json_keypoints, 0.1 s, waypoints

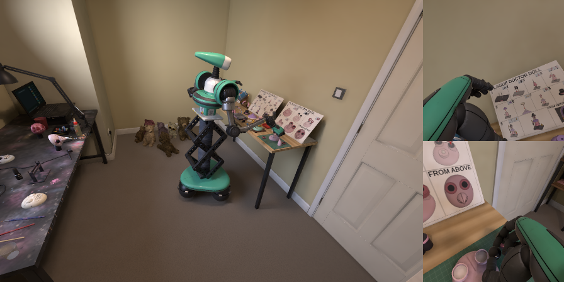R 526 -376 66, 42 27 -87, 50 -86 -2, 9, tips 17 29 106, 18 62 108, 6 44 68, -10 41 61, -21 40 55. L 489 306 317, 64 -23 -74, -77 -9 -63, 96, tips 15 12 123, 21 -106 124, 4 -106 125, -13 -107 122, -28 -104 102. Base. Camera -687 -1365 782, 41 76 -50, 90 -44 6
{"right": {"points": [475.3, -407.9, 170.2, 518.6, -363.4, 66.5, 533.1, -388.4, 65.8], "thumb": [17.3, 29.2, 105.9], "index": [17.8, 62.3, 107.7], "middle": [6.0, 43.9, 68.4], "ring": [-9.6, 40.9, 60.9], "little": [-21.3, 40.1, 55.4]}, "left": {"points": [412.8, 333.6, 405.1, 444.5, 300.3, 280.0, 533.6, 311.0, 353.5], "thumb": [15.1, 12.0, 123.1], "index": [21.1, -105.7, 124.2], "middle": [4.0, -106.2, 125.3], "ring": [-12.6, -106.9, 121.5], "little": [-28.1, -104.4, 102.2]}, "base": [0.0, 0.0, 0.000]}

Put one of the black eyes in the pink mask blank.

{"right": {"points": [491.2, -395.8, 156.9, 535.4, -353.9, 52.6, 548.4, -376.8, 52.3], "thumb": [17.3, 30.2, 106.1], "index": [17.7, 60.1, 106.5], "middle": [6.0, 43.5, 68.7], "ring": [-9.8, 40.2, 61.7], "little": [-21.0, 39.6, 55.6]}, "left": {"points": [413.7, 333.5, 405.5, 445.3, 300.2, 280.3, 534.4, 310.9, 353.8], "thumb": [15.0, 12.0, 123.1]}, "base": [0.2, 0.2, 0.000]}
